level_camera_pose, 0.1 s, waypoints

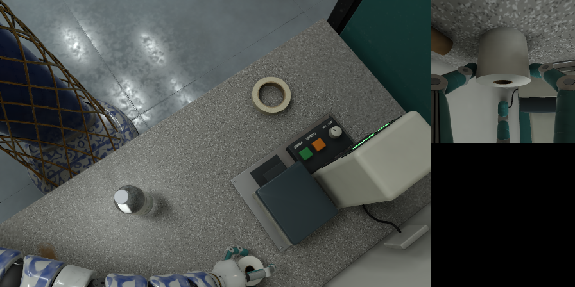R 100 879 -102, 66 74 13, 19 -33 92, 77, tips 0 -48 147, 41 24 147, -39 23 147. Camera 939, 0 97 24, 100 0 0
R525720225566574513519467592077t500500500i500500500m500500500

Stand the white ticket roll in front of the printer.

R525720225566574514519466592054t500510498i487491498m512493497
